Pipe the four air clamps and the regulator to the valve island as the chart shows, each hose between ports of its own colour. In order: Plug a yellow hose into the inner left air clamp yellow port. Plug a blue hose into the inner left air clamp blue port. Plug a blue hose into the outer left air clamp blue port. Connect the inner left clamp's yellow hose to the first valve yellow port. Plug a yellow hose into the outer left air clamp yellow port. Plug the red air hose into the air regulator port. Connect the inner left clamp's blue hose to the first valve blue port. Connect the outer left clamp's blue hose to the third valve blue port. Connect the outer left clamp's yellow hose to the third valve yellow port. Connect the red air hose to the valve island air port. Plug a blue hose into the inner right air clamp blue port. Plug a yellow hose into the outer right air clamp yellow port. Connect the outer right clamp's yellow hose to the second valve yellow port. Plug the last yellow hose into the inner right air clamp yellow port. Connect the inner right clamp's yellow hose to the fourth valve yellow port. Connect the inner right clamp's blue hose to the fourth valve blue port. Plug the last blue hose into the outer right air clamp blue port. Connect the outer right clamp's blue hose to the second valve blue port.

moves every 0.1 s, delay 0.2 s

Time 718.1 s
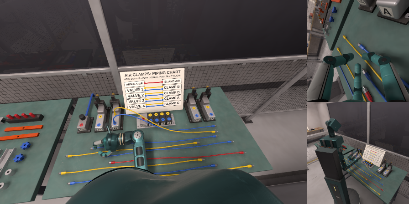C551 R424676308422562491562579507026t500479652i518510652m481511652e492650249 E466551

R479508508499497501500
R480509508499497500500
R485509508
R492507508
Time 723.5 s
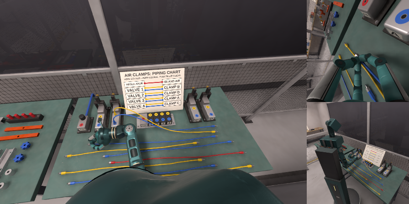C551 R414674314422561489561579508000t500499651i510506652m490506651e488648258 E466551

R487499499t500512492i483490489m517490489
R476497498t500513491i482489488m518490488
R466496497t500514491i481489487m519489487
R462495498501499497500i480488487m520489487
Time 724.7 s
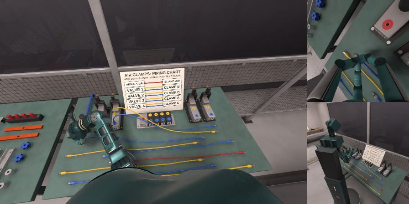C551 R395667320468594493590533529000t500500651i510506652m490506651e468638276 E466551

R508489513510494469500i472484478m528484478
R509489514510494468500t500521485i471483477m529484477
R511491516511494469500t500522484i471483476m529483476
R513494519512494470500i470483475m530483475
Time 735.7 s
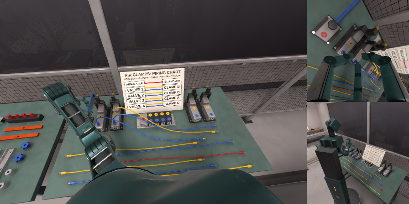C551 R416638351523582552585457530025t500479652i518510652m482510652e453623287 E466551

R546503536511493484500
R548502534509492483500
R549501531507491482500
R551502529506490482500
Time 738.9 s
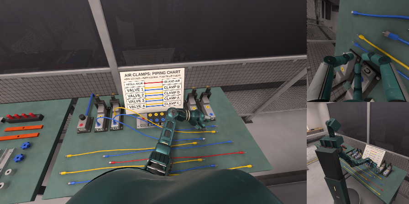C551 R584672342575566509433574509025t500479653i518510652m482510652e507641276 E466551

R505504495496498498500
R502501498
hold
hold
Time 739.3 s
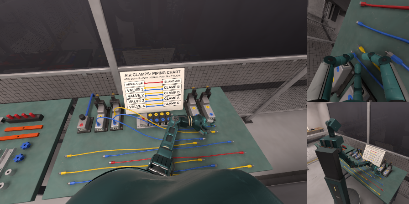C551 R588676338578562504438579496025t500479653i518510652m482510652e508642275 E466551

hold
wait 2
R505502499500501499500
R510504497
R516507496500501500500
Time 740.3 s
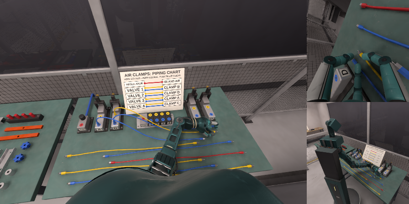C551 R597680336579561503439579497025t500479653i518510652m482510652e512640277 E466551

R501509499
R500507500
R500505500
Rm499500501
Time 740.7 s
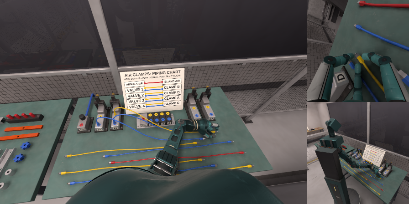C551 R598683336579561503439579498024t500479653i518510652m483510652e513639279 E466551

hold
hold
R500503499499501500500m498501501
hold
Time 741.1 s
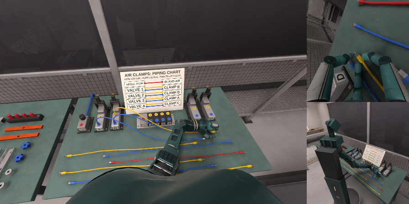C551 R597683336579561504439579498024t500479653i518510652m483510652e513638279 E466551

Rm497502501
hold
hold
hold
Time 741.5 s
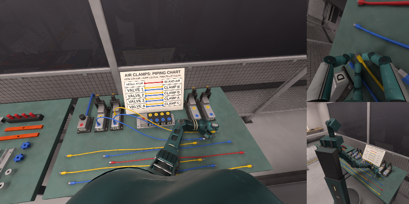C551 R597683336579561503439579499025t500479653i518510652m483510652e514638279 E466551

Rt500502500i499499501m500500501
Rt500505500i497498501m503498501
Rt500505500m504498500
Rt500505500i495497500m505497500
Rt500505500i495497500m505497500
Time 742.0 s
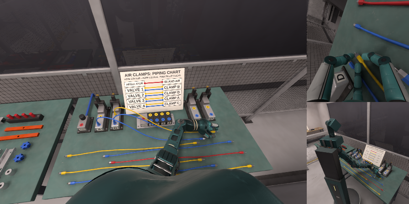C551 R597683336579561503439579499019t500483653i516509653m485509653e514638279 E466551

Rt500505500i495497500m504497500
Rt500505500i499499499m500500499
Rt500505500m500500499
Rt500505500
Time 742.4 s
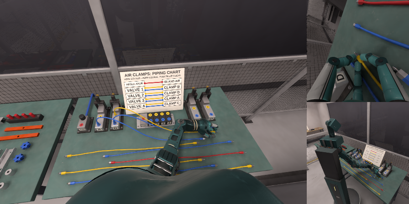C551 R597683336579561503439579499011t500488653i513507654m488507653e514638279 E466551

Rt500505500
Rt500505500
Rt500505500
Rt500502499i496498499m503498499
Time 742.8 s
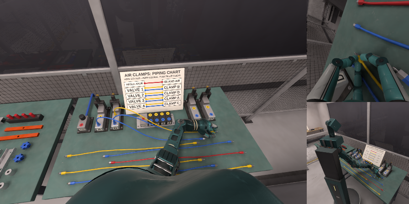C551 R597684336579561503439579498007t500494653i513508653m488507652e514638279 E466551

Rt500506496i491495496m508495496
hold
hold
Rt500505498i492495496m508495496
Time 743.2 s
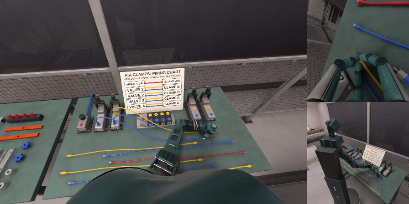C551 R597683336579561503439579498003t500497652i512507652m489506652e514638279 E466551

R500499499t500506497i491495495m509495495
R500496499t500507496i490494494m510494494
R500488500t500508496i489494494m511494494
R500480500t500508495i488493493m512493493
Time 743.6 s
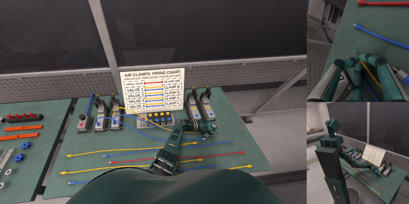C551 R597683336579561502439579498001t500498652i510506652m490506652e513639279 E466551

R499479500t500509495i487493493m513492493
R499483500i486492492m514492492
R500490500t500510494i485492491m515491491
R500496500t500511493i484491490m516491490
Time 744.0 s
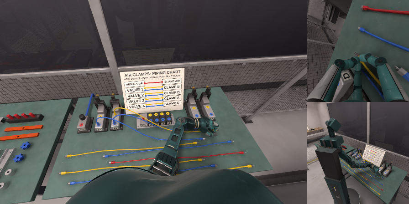C551 R597676336579561502439579498000t500499651i510506652m490506652e512640276 E466551

Rt500512493i483490489m517490489
Rt500512492i482490488m518490488
Rt500513492i481489488m519489488
R496498501500500502500i481489487m520489487
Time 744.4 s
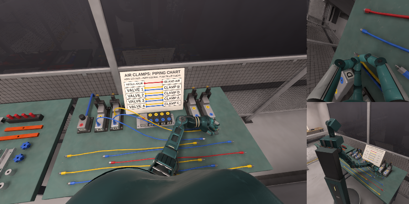C551 R597674336579561502439579498000t500499651i510506652m490506652e512640276 E466551

R490496503499500505500t500514491i480488486m521488486
R481493506498499509500t500515490i479488485m522487485
R471489508497499514500t500516490i478487484m523487484
R460486512496498520500t500516489i477487483m523486483
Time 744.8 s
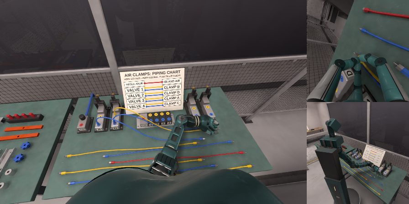C551 R593672337574567502433574497000t500499651i510506652m490506652e510641276 E466551

R452484516495498524500t500517488i476486482m524486482
R448484519494497527500t500518488i475486481m525485481
R447484521494495528500t500518487i474485480m526485480
R446484522494495529500t500519487i473485479m527485479
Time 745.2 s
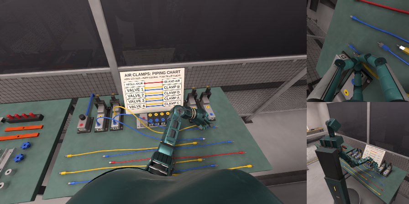C551 R573667344548587499413548490000t500500650i510506652m490506652e508638281 E466551

R445485522494495530500t500519486i473484478m528484478
R445487521494494530500t500520485i472484477m528484477
R445489520494494530500t500521485i471483476m529483476
R445492518495495530500t500521484i470483475m530483475
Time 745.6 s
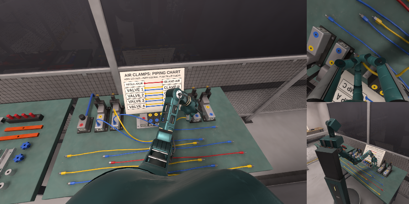C551 R551662352513599494403512480000t500500650i510506652m490506652e509629294 E466551

R444496517495495530500t500522484i469482474m531482474
R442501515494495530500t500522483i469482473m532482473
R442505512494496529500t500523483i468482472m532481472
R448507508494498525500t500524482i467481471m533481471
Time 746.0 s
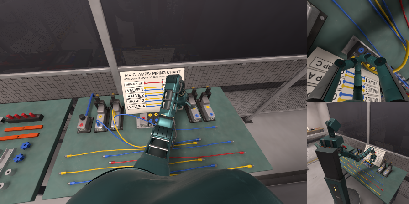C551 R522659360467593484411463472000t500500650i510506652m490506652e510620303 E466551

R455508505495499522500t500524481i467481470m534481470
R467507503496499516500t500525480i466480468m534480468
R479505502497500510500m535480467
R490503501499501505500t500526479i465480466m536479466
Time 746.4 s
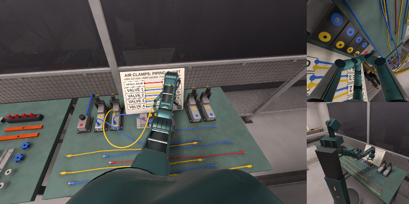C551 R503662362442578477427437472000t500500650i510506652m490506652e509615307 E466551

R497501500500501502500i464479466
R500500500
hold
hold
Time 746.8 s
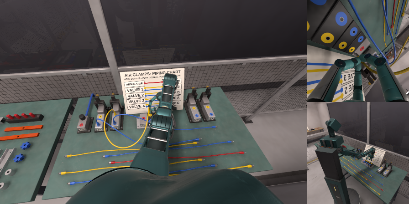C551 R499662363437573475432432473000t500501650i510506652m490506652e509614308 E466551

hold
hold
hold
hold
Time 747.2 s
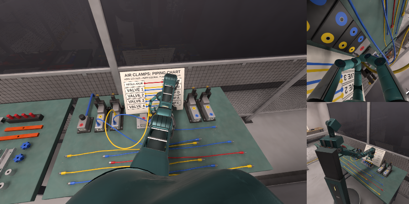C551 R499662363437573476432432473000t500501650i510506652m490506652e509614308 E466551

hold
hold
R500502499499500502500
R501504499498501503500
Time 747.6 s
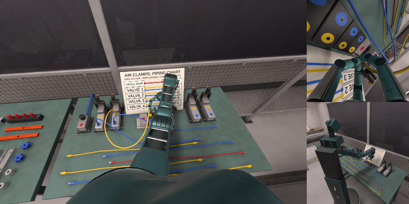C551 R499662363437573476432432473000t500501650i510506652m490506652e509614308 E466551

R502507500497501503500
R502508500498501503500
R501508500499501502500
R500508499
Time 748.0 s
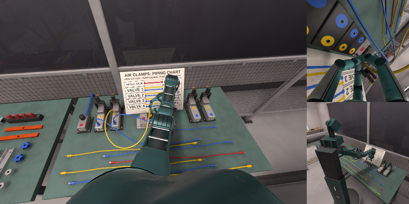C551 R500665363433570474434429476000t500501650i510506652m490506652e511612309 E466551

R500507499
R500507499
R500508500m536479465
R500508500
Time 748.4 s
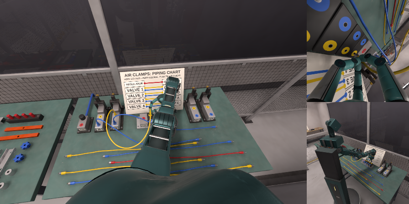C551 R500667363432569474435428477000t500501649i510506652m490506652e511611310 E466551

hold
hold
hold
hold
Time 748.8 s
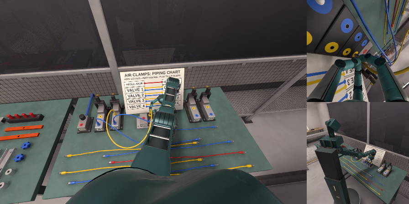C551 R500668363432569474435427477000t500502649i510506652m490506652e511611310 E466551

hold
hold
hold
R499503500t500521483i467481470m533481470
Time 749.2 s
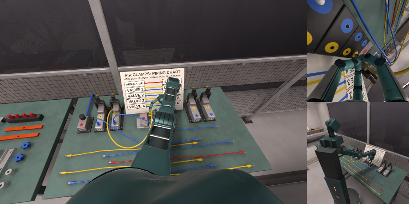C551 R500668363432569474435427477000t500502649i510506652m490506652e511611310 E466551

R500501500t500506493i481489485m519489485
R499501499500500497500t500486502i500500498m500500498
R498500499502500495500t500479504i507504501m493504501
R496499498503499492500t500482504i508505502m492505502
R494497498504499490500i509505502m492505502
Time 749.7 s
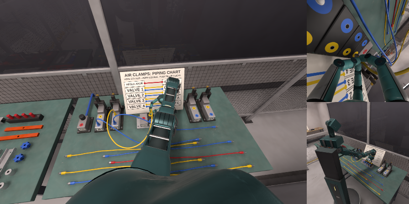C551 R500668362434570475433429477003t500495649i511506651m489506651e510613308 E466551

R493496498505500488500i505503501m496502501
R493497498505500488500i501501500m499500500
R494497498505499488500i499499500
R495497498505499489500
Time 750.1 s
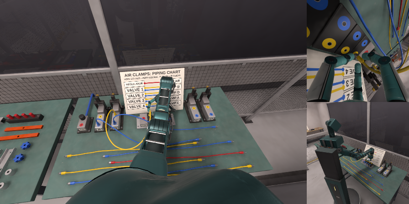C551 R498667362446582480423442472025t500480653i519511653m482511653e504621304 E466551

R496498498503499491500
R497499499502500494500
R498500500501500497500
hold
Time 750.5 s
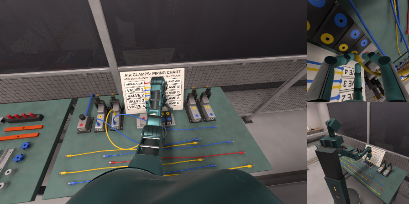C551 R497666361459590484416456468024t500480653i518510653m482510653e499624301 E466551

R500500500
hold
hold
hold
hold
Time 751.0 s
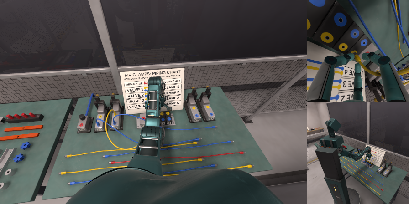C551 R496666361460591485415458468024t500480653i518510653m482510653e499624301 E466551

hold
hold
R501500499
R501500498
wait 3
Rt500503500i497498500m503498500
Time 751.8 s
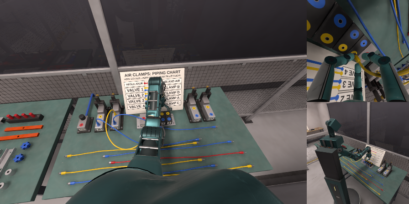C551 R497666361460591485415458468024t500480653i518510653m482510653e499625301 E466551

Rt500505500i495497500m505497500
Rt500505500
Rt500505500i495497500m505497500
Rt500501500i495497500m505497500
Ri495497500m505497500
Ri499500499m505497499
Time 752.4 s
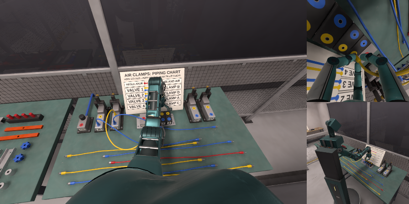C551 R497666361460591485415458468013t500486653i513507653m487507653e499625301 E466551

Rt500514493i484491490m515491490
Rt500525485i471483477m527484478
Rt500525485i470483476m527484477
R499500499i471483477
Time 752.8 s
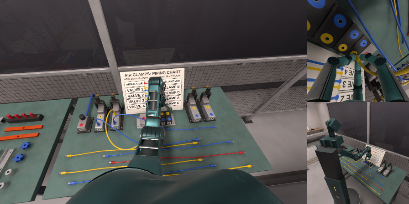C551 R497666361461591485415458468008t500487652i511506653m491505652e499625301 E466551

hold
Rt500524486i470482476m528484477
Rt500527483i467481471m531482472
Rt500529480i464479467m534480468
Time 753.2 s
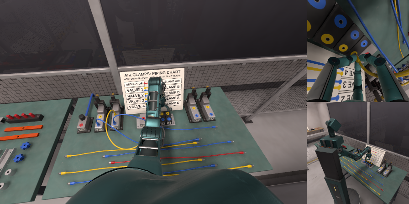C551 R497666361461591485415458468006t500488652i510506652m491505652e499625300 E466551

R499501500t500531479i463478465m535479466
R499503501t500530479
R498508501
R497512500
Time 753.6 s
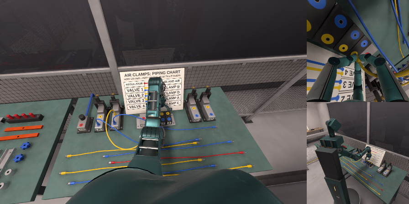C551 R497666361461591485415458468006t500489651i510506652m491505652e499625301 E466551

R497515499
R497516499
hold
R497512499
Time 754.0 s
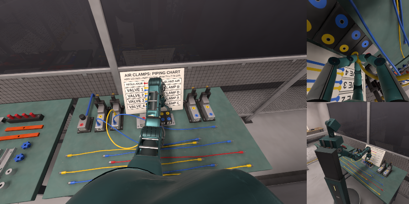C551 R497668362461591486415458467005t500489651i510506652m491505651e499625302 E466551

hold
hold
hold
hold
